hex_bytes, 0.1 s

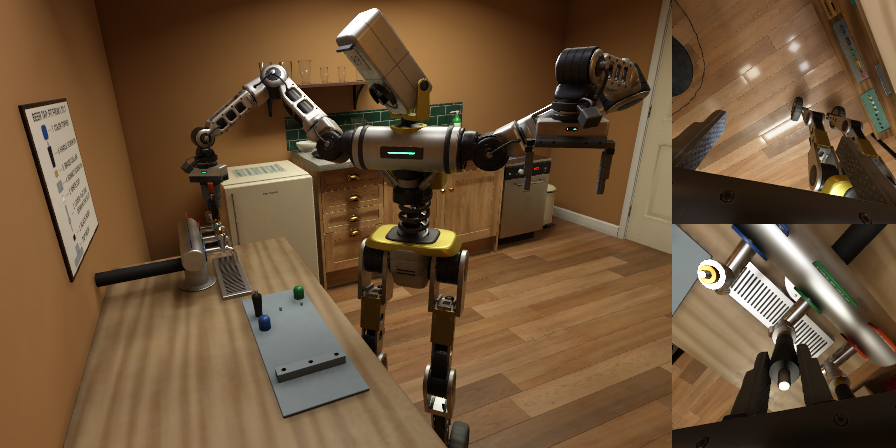R -413 373 1284, 0 100 -1, -98 0 22, 26. L 416 218 764, 0 100 0, -91 0 41, 110. Base. Camera 641, -2 34 94, 100 5 0

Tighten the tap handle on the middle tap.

8008008008047FE852FFF800800800800800800000800800800
